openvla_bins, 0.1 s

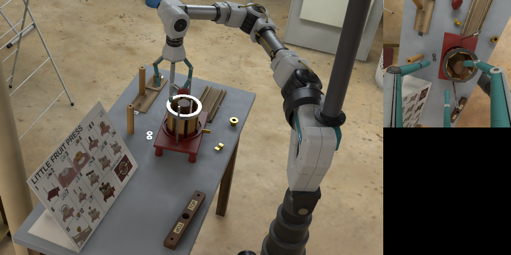R -73 -140 1880, -7 75 66, 85 39 -35, 101, tips 0 -57 199, 48 27 199, -51 29 199. Base. Camera 1378, 7 -75 -66

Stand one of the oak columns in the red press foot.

107 130 132 128 128 128 117 128 131 128 125 126 128 131 126 128 128 128 128
